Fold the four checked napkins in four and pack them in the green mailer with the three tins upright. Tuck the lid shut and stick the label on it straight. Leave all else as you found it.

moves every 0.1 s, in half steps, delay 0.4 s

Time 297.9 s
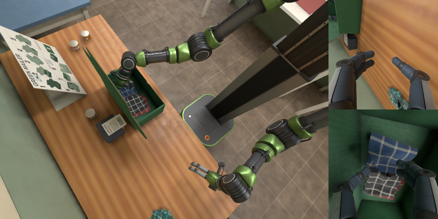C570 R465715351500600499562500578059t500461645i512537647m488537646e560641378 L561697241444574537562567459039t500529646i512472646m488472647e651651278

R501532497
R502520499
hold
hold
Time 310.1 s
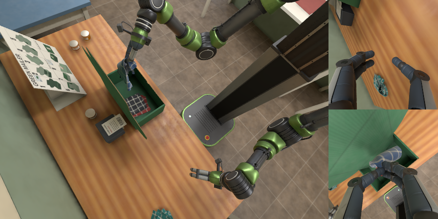C570 R482643356461590480500521598000t500495642i512505645m488504644e573648386 L563698236436576512576565493039t500529646i512472646m488472647e655653281

R605498466500484509500 L508504485505452496500
R605500464500484509500 L508504485503452496500
R603506465503482505500 L507504488503454496500
R600512464503482501500t500506498 L507504488503454496500
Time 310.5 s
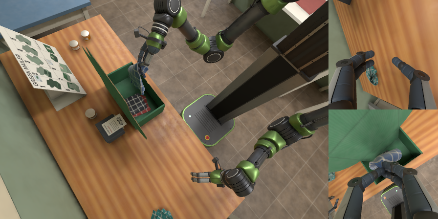C570 R497643351458588477489521597000t500495642i512505645m488504644e585653385 L564699233437577496576563515039t500529646i512472646m488472647e656653282

R598522460505482497500 L507504488509456496500
R598532458507482497500 L508504485514458496500
R597542456507482497500t500506497 L508502485519458498500
R597550456507482497500m500496499 L508504485521460499500
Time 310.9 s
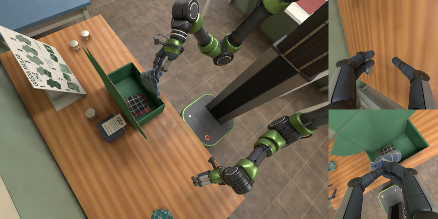C570 R514643345457586473479519596000t500495642i512505645m488504644e599656385 L565700230442579481571561537039t500529646i512472646m488472647e656653283

R597556456507484497500 L508504485524460500500
R595558457508484498500 L508504485526460499500
R590560457507484497500t500506497i500492497 L508502485527458501500
R587560459507484497500 L507502486527458501500
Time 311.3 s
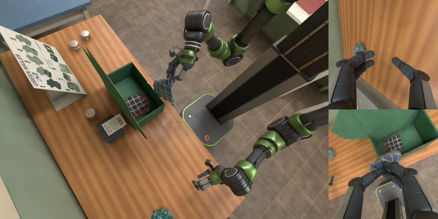C570 R530650337461588473469515594000t500496642i512505645m488504644e612657387 L566701227449582475560555558039t500529646i512472646m488472647e654652281

R584562458509484496500 L507502486527458501500
R582562459511486495500t500507497 L507502486526460499500
R580564460510486493500 L508504489524460500500
R580566462510486493500 L508502489524460500500
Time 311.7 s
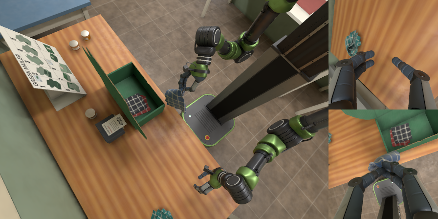C570 R545660330465590474461511591000t500496642i512505646m488504644e625655393 L568702225455586476544545578039t500529646i512472646m488472647e652651278

R575566462508486494500 L507502492521460499500
R571568462509488496500m500496498 L506500490521458497500
R563564464508488494500 L507502492519456493500
R556562465508488494500 L506502493519456493500
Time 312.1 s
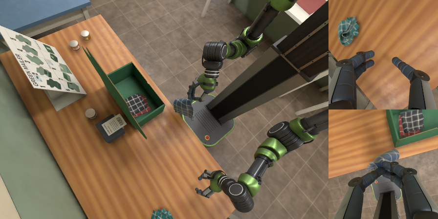C570 R558671323470592477454507589000t500496643i512505646m488504644e630654401 L569703222461590479524532592039t500529646i512472646m488472647e651650275

R548556466508490494500 L506500493517456494500
R541552465508490494500 L506500493517456494500
R534550469507492492500 L506500493517456494500
R529548468508492489500 L506500493517456494500
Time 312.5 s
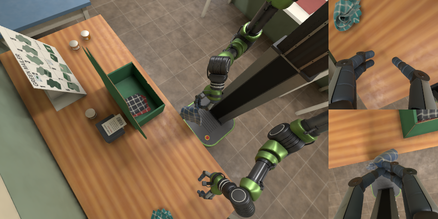C570 R569682317474594480448504586000t500496643i512505646m488504644e628653407 L570703221469593481501521598039t500529646i512472646m488472647e651649273

R526546470508494489500 L506500493516458492500
R524542471508494489500 L506500493514460493500
R523540474507494492500 L504500494514464493500
R520536477506494493500 L505500496514468496500
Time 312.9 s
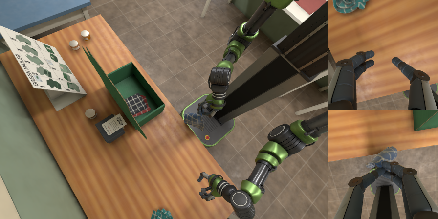C570 R575691311479596484444502583000t500496643i512505646m488504644e624654406 L571704219477596483476511596039t500529646i512472646m488472647e650649272

R518530482506496493500 L505500496510474498500
R514524487 L505500497508478498500
R509514491503498496500
L503498501
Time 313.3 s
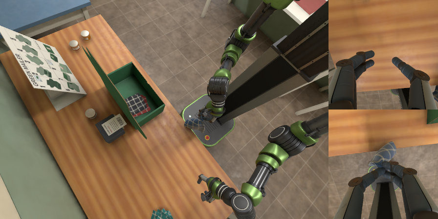C570 R579698306484598488441501581000t500496643i512505646m488504644e620655402 L571704218484598487456504590039t500529646i512472646m488472647e650648270

hold
hold
hold
hold
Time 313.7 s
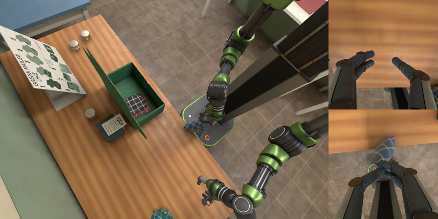C570 R581701304487599490440500580000t500496643i512505646m488504644e619655400 L572704218486598490448501585039t500529646i512472646m488472647e650648270

R499500503
hold
hold
hold
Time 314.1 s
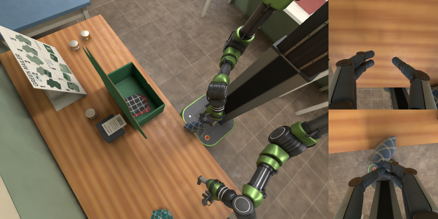C570 R581701304487599490440500580000t500496643i512505646m488504644e618655400 L572704218486598490448501585039t500529646i512472646m488472647e650648270

hold
R488506493502500499500
R474512483503500496500
R459518471504500494500
R451524466506500493500
R449526462506500493500
R449526462
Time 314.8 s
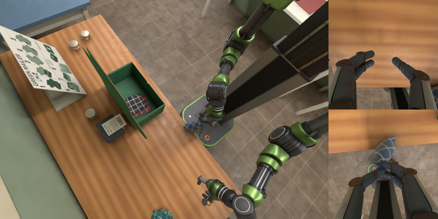C570 R580702304487599490440500580000t500496643i512505646m488504644e618656398 L572704218486598490448502585039t500529646i512472646m488472647e650648270

R452526465
R457526470
R459526471498500501500
R462526471
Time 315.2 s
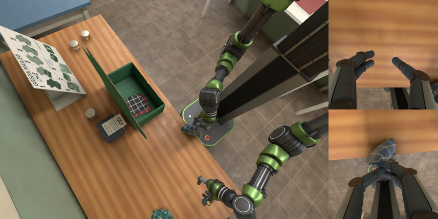C570 R572706298491599493440500580000t500496643i512505646m488504644e612657388 L572704218486598490448502585039t500529646i512472646m488472647e650648270

R462526471497500504500
R463526473
R463524473497500504500
R464522475497500504500
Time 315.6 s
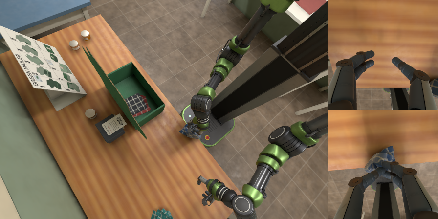C570 R564711292492599493440500580000t500496643i512505646m488504644e607656381 L572704218486598490448502585039t500529646i512472646m488472647e650648270

R463520473495500504500
R460518472494500507500
R460516472494500510500
R460514472492500511500
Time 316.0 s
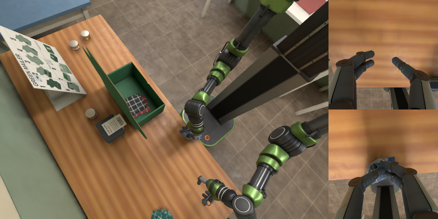C570 R558715287490599492440500580000t500496643i512505646m488504644e603656375 L572704218486598490448502585039t500529646i512472646m488472647e650648270

R467512476492500511500
R473510480492500511500
R483506488
hold
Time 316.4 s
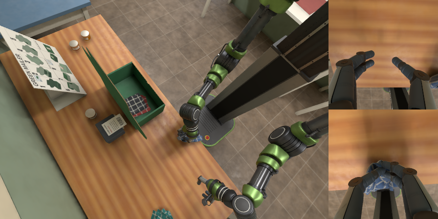C570 R551718283486599489440500580000t500496643i512505646m488504644e600655371 L572704218486598490448502585039t500529646i512472646m488472647e650648270

hold
hold
hold
R496500497
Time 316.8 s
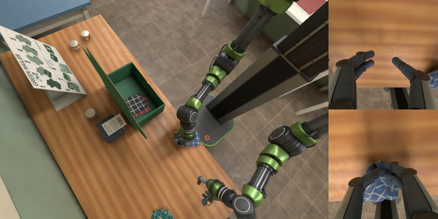C570 R546720279482597486440500580000t500496643i512505646m488504644e598654370 L572704218486598490448501585039t500529646i512472646m488472647e650648270

R492500493
R485502487
R482502484
R479502483
R479502483
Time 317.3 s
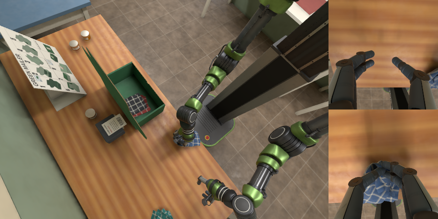C570 R546720279481597485440500580000t500496643i512505646m488504644e598654369 L572704218486598490448501585039t500529646i512472646m488472647e650648270

R482502486
R486502489
R490502494
hold
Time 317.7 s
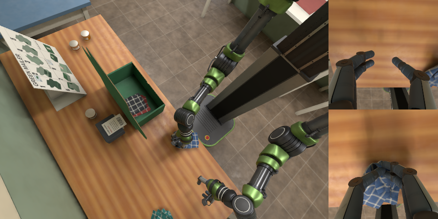C570 R542721276481597486440500580000t500496643i512505646m488504644e595653365 L572704218486598490448501585039t500529646i512472646m488472647e650648270

hold
R501498502
hold
hold
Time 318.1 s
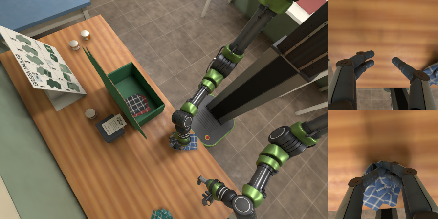C570 R540722274481597486440500580000t500496643i512505646m488504644e593652363 L572704218486598490448501585039t500529646i512472646m488472647e650648270

Rt500506498i500493497m500497499
Rt500501500i500497499m500501500
Rt500493502i500504500m500506502
Rt500491503i500506501m500507502
R501500502t500491503i500507501m500506502
Ri500504501
Rt500496500i500504500m500504500
Rt500498500i500502500m500503500
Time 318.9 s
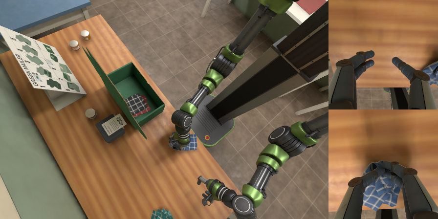C570 R540722274481597485440500580000t500491644i512508646m488508646e593652363 L572704218486598490448501585039t500529646i512472646m488472647e650648270

hold
hold
Rt500498500i500502500m500502500
R501500502m500502500
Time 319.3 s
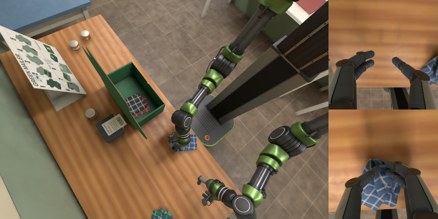C570 R540722274481597485440500580010t500485646i512513647m488513646e593652363 L572704218486598490448501585039t500529646i512472646m488472647e650648270

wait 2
Rt500498500i500503500m500503500
hold
Ri500502500m500502500
hold
Rt500498500i500502500m500502500
R503494501
R504488503500498500500t500497500i500503500m500503500
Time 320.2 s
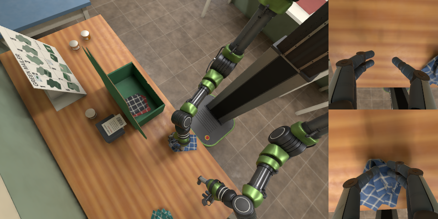C570 R540722274481597485440500580019t500482646i512517647m488517647e593652363 L572704218486598490448501585039t500529646i512472646m488472647e650648270

R504480503501494502500
R506472504501490502500t500497500i500503500m500503500
R508462503504486503500
R511458504504484503500t500497500i500503500m500503500
R512458503504480503500
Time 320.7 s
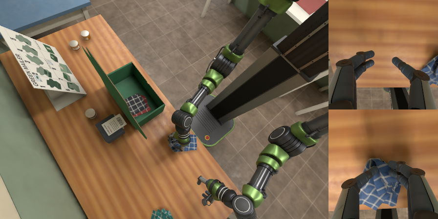C570 R541721274481597485439500579024t500479646i512520647m488520647e593652364 L572704218486598490448501585039t500529646i512472646m488472647e650648270

R512464503504478503500t500497500i500503500m500503500
R512470503504478503500i500502500m500502500
R515478504506476504500
R515486504507476506500
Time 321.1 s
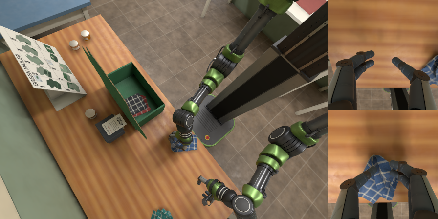C570 R542715274481597485433498574030t500476646i512523647m488523647e594652364 L572704218486598490448501585039t500529646i512472646m488472647e650648270

R518494505509472509500
R520498506509470509500
R523500507510466511500
R524502509510464511500
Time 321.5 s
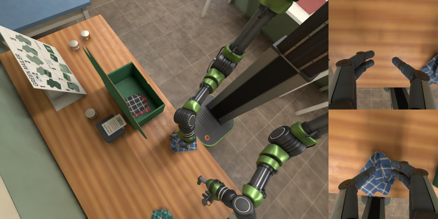C570 R544711275481597486423494564034t500474646i512525647m488524647e594652363 L572704218486598490448501585039t500529646i512472646m488472647e650648270

R526502508510460513500
R527502510512458512500
R527502510513456514500
R527504510513456514500
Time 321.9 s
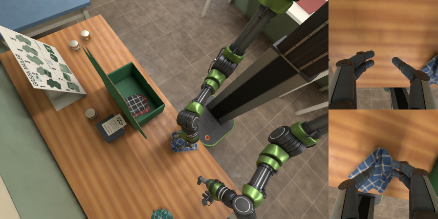C570 R547711275477597487413486548034t500474646i512525647m488525647e594652362 L572704218486598490448501585039t500529646i512472646m488472647e650648270

R527504510511456515500
R529504510511456515500
R529504510511456515500
R529506510513456514500
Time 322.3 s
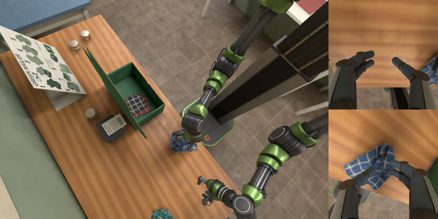C570 R552711277473595487406477524034t500474646i512525647m488525647e596652362 L572704218486598490448501585039t500529646i512472646m488472647e650648270

R527506510512458512500
R527506510512462512500
R525506510510466511500
R523508511510468511500
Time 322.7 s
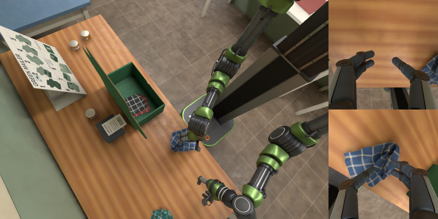C570 R556712278468594486405468498034t500474646i512525647m488525647e598653362 L572704218486598490448501585039t500529646i512472646m488472647e650648270

R520508510509472509500
R518508509506476508500
R515508508505482506500
R513508509504486505500
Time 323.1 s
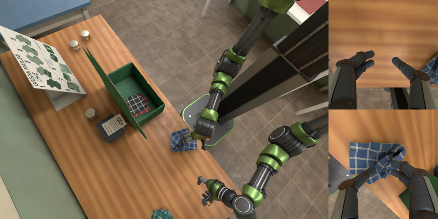C570 R560713279465593485410462476034t500474646i512525647m488525647e600653362 L572704218486598490448501585039t500529646i512472646m488472647e650648270

R512506507
R507504506501494502500
hold
hold
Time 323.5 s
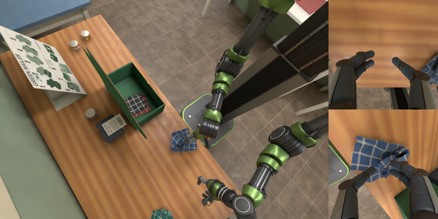C570 R563715280463592484416460464034t500474646i512525647m488525647e602653363 L572704218486598490448501585039t500529646i512472646m488472647e650648270

hold
R504508503
R505518506
R508528507
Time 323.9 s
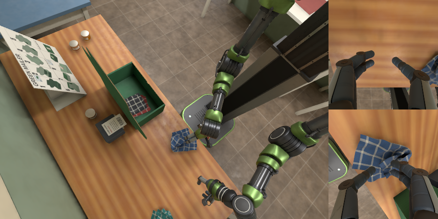C570 R564716281463591483417460462034t500474646i512525647m488525647e602654364 L572704218486598490448501585039t500529646i512472646m488472647e650648270

R508532507
R507534506
R504534505
R504530505
R504524503
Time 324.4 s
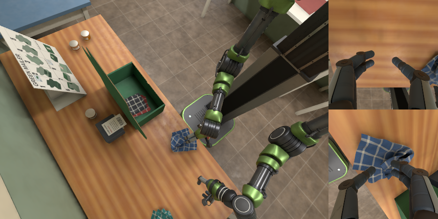C570 R564719281463591484417460462034t500474646i512525647m488525647e602654364 L572704218486598490448501585039t500529646i512472646m488472647e650648270

R504516503
hold
R502504504
R503504505t500499500
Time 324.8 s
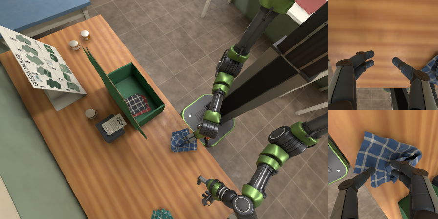C570 R565724282463591484417460462034t500474646i512525647m488525647e602654364 L572704218486598490448501585039t500529646i512472646m488472647e650648270

R505504506
R508502507t500498500
R511502510t500497501
R516500515t500496501
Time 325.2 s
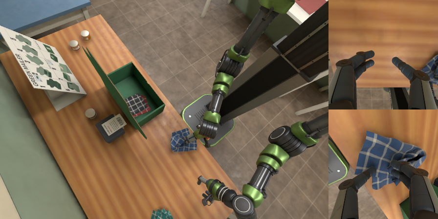C570 R565726282463591483417460462032t500476645i512525647m488525647e602654364 L572704218486598490448501585039t500529646i512472646m488472647e650648270

R518500516t500495501
R519500517
R518502516t500495502
R517502516t500495502
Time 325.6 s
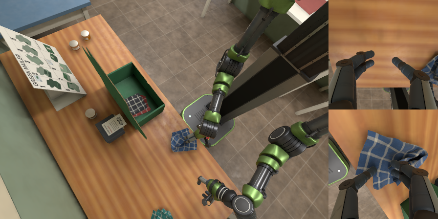C570 R566726283463591483417460462030t500477645i512525647m488525647e603654366 L572704218486598490448501585039t500529646i512472646m488472647e650648270

R515502513t500494502
R512502512
hold
R506502508t500493501
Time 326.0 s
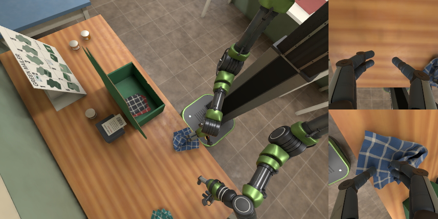C570 R569726285463591483417459462031t500476645i512525647m488525647e605655368 L572704218486598490448501585039t500529646i512472646m488472647e650648270

hold
R505498506499500503500
R505494506498500505500t500493501
R508488507497500508500
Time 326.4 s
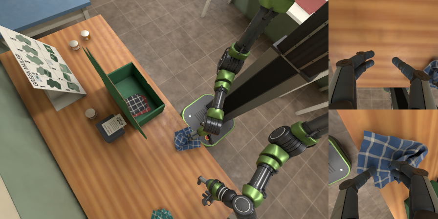C570 R571726286463591483417460462032t500476645i512525647m488525647e605655370 L572704218486598490448501585039t500529646i512472646m488472647e650648270

R511480508495500513500
R513474509491500518500t500498501
R517472512490500520500t500503500
R518472514489500523500t500505499
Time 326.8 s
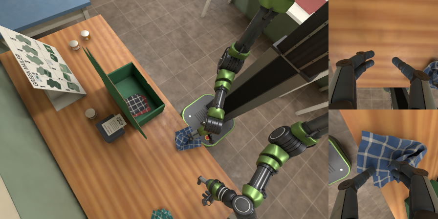C570 R572725287462591483417458462035t500472646i512525647m488525647e606655371 L572704218486598490448501585039t500529646i512472646m488472647e650648270

R520478515489500523500t500505499
R521486517490500525500t500502499i500501500m500501500
R526496517488500526500
R531504519486500527500t500498500i500502500m500503500
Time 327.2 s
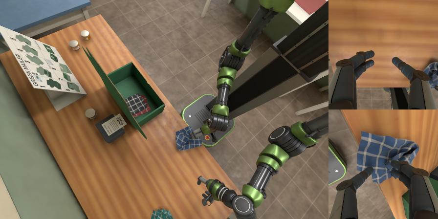C570 R573721288453586479422449464037t500470646i512525647m488525647e609656378 L572704218486598490448501585039t500529646i512472646m488472647e650648270

R536512520485500529500m500502500
R539518521485500529500t500497500i500503500m500503500
R540522523487500528500
R538522524488500526500t500497500i500503500m500503500
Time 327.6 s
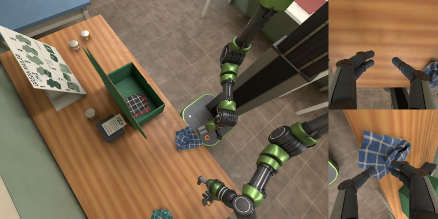C570 R577719290442577474430436468035t500473645i512525647m488525647e611657385 L572704218486598490448501585039t500529646i512472646m488472647e650648270

R535520519490500525500m500502500
R530518517490500520500t500499500
R520512510493500514500
hold
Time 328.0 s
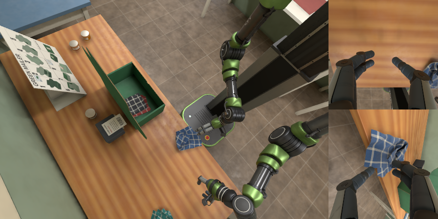C570 R583722293430564468442423474041t500471645i512528647m488528647e611657392 L572704218486598490448501585039t500529646i512472646m488472647e650648270

hold
hold
hold
R508508503494500510500
